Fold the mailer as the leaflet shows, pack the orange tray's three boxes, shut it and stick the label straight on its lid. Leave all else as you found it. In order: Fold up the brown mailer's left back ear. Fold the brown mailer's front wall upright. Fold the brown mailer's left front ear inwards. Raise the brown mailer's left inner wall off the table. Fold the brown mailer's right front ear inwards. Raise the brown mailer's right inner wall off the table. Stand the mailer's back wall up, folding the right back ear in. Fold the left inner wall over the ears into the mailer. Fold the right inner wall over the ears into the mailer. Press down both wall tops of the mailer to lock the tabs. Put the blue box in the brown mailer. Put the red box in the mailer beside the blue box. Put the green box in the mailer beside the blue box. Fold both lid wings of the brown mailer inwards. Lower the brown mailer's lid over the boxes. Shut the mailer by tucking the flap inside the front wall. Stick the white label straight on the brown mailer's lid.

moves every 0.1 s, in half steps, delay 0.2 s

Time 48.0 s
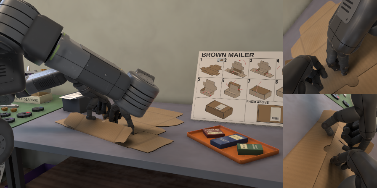C513 R476603559498600503430496571096t514489622i521606624m505609625r487607622l472604602e494549466 L453598570493599493429490431023t519478606i516423607m506457574r490460566l478461560e363564571

L402486515517510477500t498503501e359476515
Rm499490502 L411496521507516479500t497504501e356456519
R500518492t507502500 L425506522497520479500t497507501e363440518
Rm499489502 L435512522490524479500t498506501
L448518523488524481500t499505501
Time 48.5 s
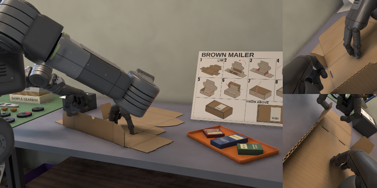C513 R476603558499600503430497571096t514489622i521606624m505609625r487607622l472604602e494549465 L434592571514599509424517437021t518476606i516423607m506457574r490460566l478461560e333561574

R502516492t506503501 L464532523487520485500
Rm499488503 L481538520490514490500
L493526511
Rm499488503 L500508502
Rm499488502
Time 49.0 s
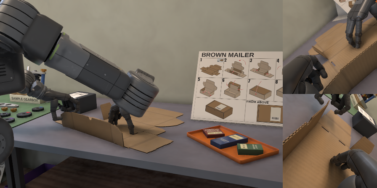C513 R475603559498600504430496571096t514488622i521606624m504608625r487607622l472604602e493549465 L423598577529596496417523449028t516483607i516423607m506457574r490460566l478461560e311547576

Rm499487502
Rt505503501
hold
hold
Rm498487502
Rm498486502
hold
Rm499486502
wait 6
L508508510500504500500
L516516522500510500500
Rm500486502 L524514528502518502500
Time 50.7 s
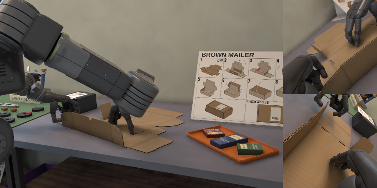C513 R475603559498600504429496571096t514488622i521606624m504607625r487607622l472604602e493549465 L423599577529596496417523449028t516483607i516423607m506457574r490460566l478461560e311547576

L531504527503526505500
L538498523503532507500
L543496520503534507500
L548496513503536507500
L550496505503536507500
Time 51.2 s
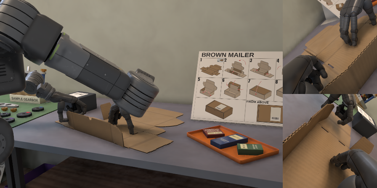C513 R475603559498600504430496571096t514488622i521606624m504607625r487607622l472604602e493549465 L429601583525596492408521467029t516483607i516423607m506457574r490460566l478461560e317543582

L544496498503532507500
L536498494503528505500t499499499
L529498490503524505500
L529500488503524503500
L536502477503528505500
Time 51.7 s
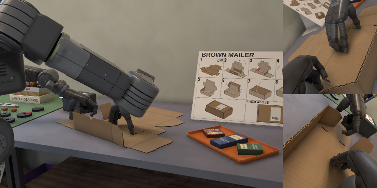C513 R475603559498600504430496571096t515488622i521606624m504606625r487607622l472604602e493549465 L439601583517598488402517493028t516483607i516423607m506457574r490460566l478461560e331537591

L542506469503536505500
L542508458502538502500e562502506
L534510457502536500500
L523506462500532500500
L513502468498526500500
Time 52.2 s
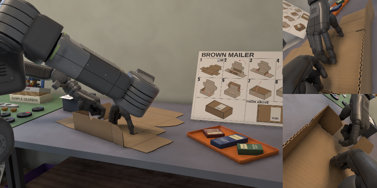C513 R475603559498600504430496571096t515488622i521606624m504606625r487607622l472604602e493549465 L447602577511598487403514520028t515483606i516423607m506457574r490460566l478461560e343536593

L508500473498522500500t501500500
L504502472498524498500
L504502466498530500500
L499504459496534499500t501501500
L498500456496534499500
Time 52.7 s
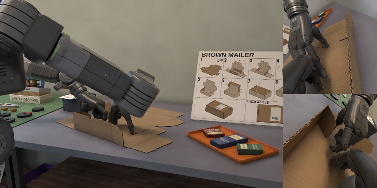C513 R476603559498600504430496571096t515488622i521606624m504606625r487607622l472604602e493549465 L450603569509598483410515541028t516483606i516423607m506457574r490460566l478461560e351538592

L493502459496532499500
L493500468496526499500
L491500475498518500500
L495500485498510500500
hold
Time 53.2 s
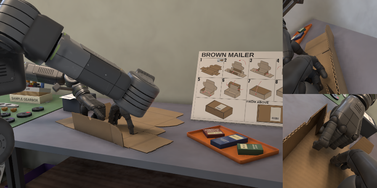C513 R476603559498600504430496571096t515488622i521606624m504606625r487607622l472604602e493549465 L449603560505598479424517562028t516483607i516423607m506457574r490460566l478461560e355542590

hold
hold
hold
Lt499500500
hold
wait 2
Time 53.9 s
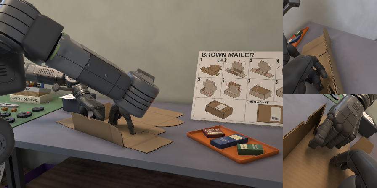C513 R476603559498600504430496571096t515488622i521606624m504606625r487607622l472604602e493549465 L448604559504597478426518564028t516483607i516423607m506457574r490460566l478461560e356543590

Lt501500500
hold
Rm499487502 L502498502
L507496522504490501500
L512496546506478501500e494482509
L506496565504470501500
Rt504503500 L493496568502470500500
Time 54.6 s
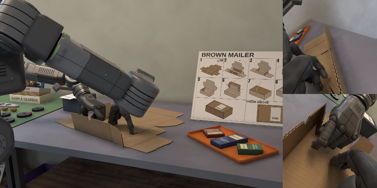C513 R476603559498600504430496571096t515488622i521606624m504606625r487607622l472604602e493549465 L449603561505598479423517562028t516483607i516423607m506457574r490460566l478461560e356542590

L477496566500472500500
L465490556500478500500
R500518492m499491502 L466460533502490498500
Rm499492502 L474426515503502495500
Rm499493502 L477412509506512493500e467456517
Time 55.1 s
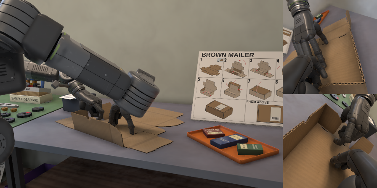C513 R476603558498600504430495571096t515489622i521606624m504603625r487607622l472604602e493549465 L445602577508598482411516543028t516483607i516423607m506457574r490460566l478461560e348539592

Rm499494502 L471426518506516493500
L458454540506522493500
Rm499495502 L446484557504528493500
Rt504502501m499496502 L439506570504530493500
L439518568505526495500
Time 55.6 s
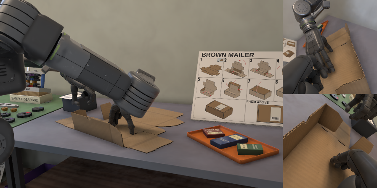C513 R476603558498600504430495571096t515489622i521606624m504603626r487607622l472604602e494549465 L437586583512598485418518554028t516483607i516423607m506457574r490460566l478461560e339531595

Rm499497502 L441530569508518500500
Rm499498502 L444542565508512502500e492500498
Rm499499501 L447552562509508506500
Rm499500501 L452554557508504508500
L469538536
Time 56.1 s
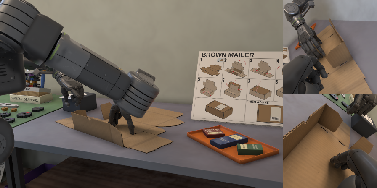C513 R476603558498600504430495571096t515490622i521606624m504603626r487607622l472604602e494549465 L422593600512599488429517568028t516483607i516423607m506457574r490460566l478461560e334532594

Rm499501501 L489516514
hold
Rm499502500
hold
Rm499503500
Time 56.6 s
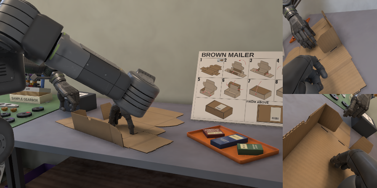C513 R476603558498600504430496571096t515490622i521606624m504604626r487607622l472604602e494549465 L417599606509599491429513570028t516483607i516423607m506457574r490460566l478461560e335533593

hold
Rm499503501
Rm499504501
hold
hold
Rm498505500
hold
Rm498506500
hold
hold
Rm498506500
hold
Rm498507499
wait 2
Rm500503500
Rm500502501
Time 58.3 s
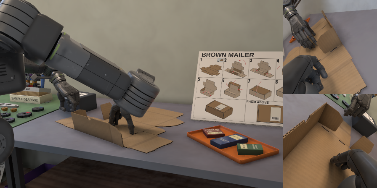C513 R476603558498600503430497571096t515491622i521606624m503609625r487607622l472604602e494549465 L417599606509599491429513570028t516483607i516423607m506457574r490460566l478461560e335533593

Rm500501501
hold
Rm500500501
hold
Rm500499501
hold
hold
Rm500498501
hold
Rm501497501
hold
Rm501497501
Rm501496501
hold
hold
Rm501495502
hold
hold
hold
Rm501494502
hold
hold
Rm500493502
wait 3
Rm501493502
Rm501492502
hold
L503518497505500505500
L503542495508500508500
Rm501492501 L503548495
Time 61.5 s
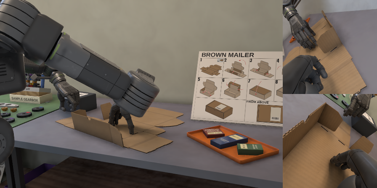C513 R476603559498600504430496572096t515490622i521606624m504608625r487607622l472604602e493549465 L417599606509599491429513570028t516483607i516423607m506457574r490460566l478461560e335533593

Rm501491501 L501538496503500503500
L503520495
L509506490
Rm501491502 L509504488
L511500486497502497500
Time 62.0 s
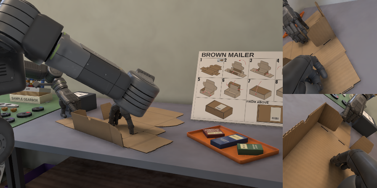C513 R476603559498600504430496572096t515489622i521606624m504607625r487607622l472604602e493549465 L417607606505600495429507570028t516483607i516423607m506457574r490460566l478461560e337536592

L506494491488500489500
L503486495478500479500
Rm501490503 L501480496471500473500t499499500e498518491
L501476496470500469500e502518492
L505470495472500471500
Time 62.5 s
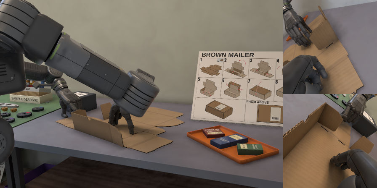C513 R476603559498600504430496572096t515489622i521606624m504607625r487607622l472604602e493549465 L419606604511599489430516569029t516484607i516423607m506457574r490460566l478461560e337537592

L508464492474500471500t500498499
L514456485477502476500
L519452480483502484500t499497499
L527452473490502491500t499497499
L532460468
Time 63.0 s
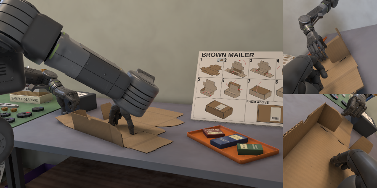C513 R476603559498600504430496572096t516489622i521606624m504606626r487607622l472604602e493549465 L420599603533589468437546562030t516485607i516423607m506457574r490460566l478461560e337541590

L530474468500500500500t499497499
L524488475503500503500
Rm500491501 L503506497508500508500
Rm500491501 L479524522513502513500
L463546537516500518500t500501500e501488506
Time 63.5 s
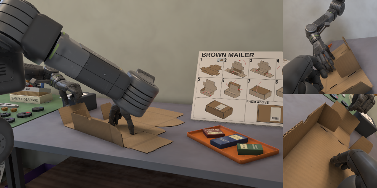C513 R476603559498600504430496572096t516489622i521606624m504606626r487607622l472604602e493549465 L425591598535587466438549561027t516482606i516423607m506457574r490460566l478461560e336540590

L461562538518500519500
L474560525518500519500
L492548508519500517500t500501500
L510526492512500511500
L516508483
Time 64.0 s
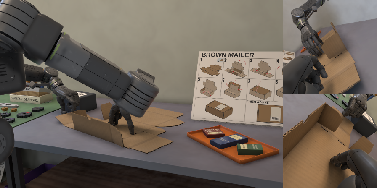C513 R476603559498600504430496571096t516488622i521606624m504606625r487607622l472604602e493549465 L417603605523595477433532566027t516482606i516423607m506457574r490460566l478461560e337539591

L516484483492500492500
L511466486482500481500t500501500
L510454490477500476500
L511450488475500476500
Rm500492502 L521434480480500481500e491494502
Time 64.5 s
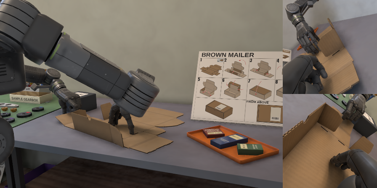C513 R476603559498600504430496571096t516488622i521606624m504606625r487607622l472604602e493549465 L420603603523594477433533566028t516483606i516423607m506457574r490460566l478461560e337540590

L532416468488500489500e484478509
L545404455
L556406445
L566420435503500503500
L575434425507500506500t500499500
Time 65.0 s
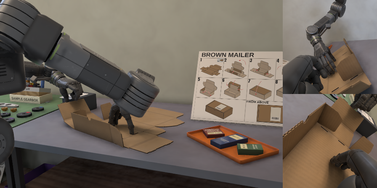C513 R476603559498600504430496571096t516488622i521606624m504606625r487607622l472604602e494549465 L426586596535587465438550561029t516484607i516423607m506457574r490460566l478461560e335537591

L580458418513500513500e544476516
L583478416518500519500e562472518
L582500418522500521500e577474513
Rm501492503 L579516424524500522500e588478508
L568528434525500524500
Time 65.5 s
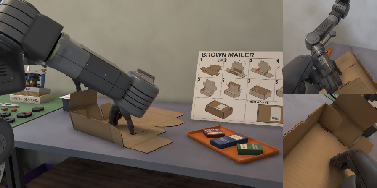C513 R476603559498600504430496571096t516488622i521606624m504606625r487607622l472604602e494549465 L444573579528592472435539565028t516483607i516423607m506457574r490460566l478461560e343532595

L556534445525500524500
Rm500492502 L535528463518500519500
L516514483510498510500
L490480510
R498516491 L469446528t500501500
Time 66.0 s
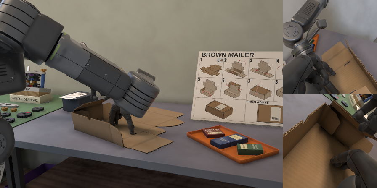C513 R476603559498600504430496571096t516489622i521606624m504607626r487607622l472604602e493549465 L459579564509599491430513570028t516483607i516423607m506457574r490460566l478461560e363527595

R498496491m500492501 L456422541498500498500
R498472491 L456418541e451462516
R497466493m500492501 L469440530e467470511
R498474498t499499501m500502499 L485470511
Rt497497501m500506499
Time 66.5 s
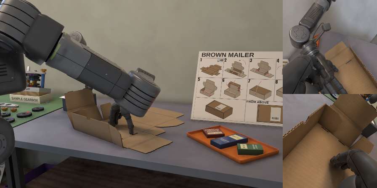C513 R476602558498600502430497571096t518491623i521606624m504601627r487607622l472604602e494549465 L452567571508599492429512570029t516483607i516423607m506457574r490460566l478461560e357521598

Rm500507499
Rm500504499
hold
hold
hold
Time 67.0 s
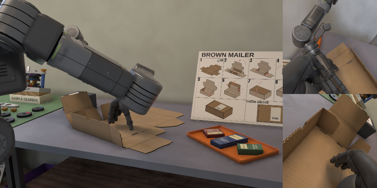C513 R476599558498600501430498572096t515488623i521606624m504606625r487607622l472604602e495547465 L451564573508599492429512570029t516483607i516423607m506457574r490460566l478461560e355519598

L497498495
hold
L498498498
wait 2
Li500499501
Lt501507507i500489504m500497509r500500503
Lt501522513i501471506m498480531r499496520l501502510
